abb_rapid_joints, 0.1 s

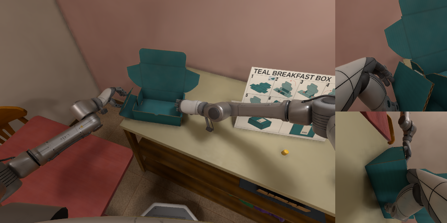R joints 59 44 -94 83 -78 -8 105, 649 -39 31, 68 14 -72, -1 98 19, 4, tips 17 42 132, 25 61 134, 6 62 134, -12 65 130. L joints 14 47 -36 94 17 -14 56, 674 292 39, 38 -44 -81, -90 4 -44, 46, tips 13 -19 134, 24 -83 135, 7 -82 135, -12 -82 132. Torso joints 772. Base. Head 4 52. Camera 124 7 664, 61 4 -79, 7 -100 0
T_ROB_R: MoveAbsJ [59.1,44.3,-93.7,83.2,-78.4,-8.2,105.2], vmax, fine, tool0;
T_ROB_R: g_MoveTo 3.9;
T_ROB_R: Set_thumb [17.2,41.6,132.3];
T_ROB_R: Set_index [24.8,60.9,134.3];
T_ROB_R: Set_middle [6.0,62.4,134.4];
T_ROB_R: Set_ring [-11.7,64.6,130.5];
T_ROB_L: MoveAbsJ [14.3,47.3,-36.3,94.0,17.4,-13.5,56.1], vmax, fine, tool0;
T_ROB_L: g_MoveTo 46.5;
T_ROB_L: Set_thumb [13.5,-19.4,133.9];
T_ROB_L: Set_index [24.1,-82.6,135.5];
T_ROB_L: Set_middle [6.5,-81.7,135.2];
T_ROB_L: Set_ring [-11.6,-82.2,131.5];
Set_torso [772.0];
Set_base [0.0,0.0,0.0];
Set_head [4.0,52.1];

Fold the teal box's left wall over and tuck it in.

T_ROB_R: MoveAbsJ [57.4,43.4,-92.3,81.5,-83.3,-8.0,107.4], vmax, fine, tool0;
T_ROB_R: g_MoveTo 0.2;
T_ROB_R: Set_thumb [19.4,63.4,123.0];
T_ROB_R: Set_index [22.9,48.8,129.4];
T_ROB_R: Set_middle [6.5,56.0,132.2];
T_ROB_R: Set_ring [-11.5,63.1,130.0];
T_ROB_L: MoveAbsJ [25.3,57.9,-54.2,91.1,29.4,8.4,54.7], vmax, fine, tool0;
T_ROB_L: g_MoveTo 45.7;
T_ROB_L: Set_thumb [13.3,-19.4,134.4];
T_ROB_L: Set_index [25.1,-81.1,135.5];
T_ROB_L: Set_middle [6.7,-81.7,135.6];
T_ROB_L: Set_ring [-11.6,-82.4,131.6];
Set_torso [770.6];
Set_base [0.0,-0.1,-0.1];
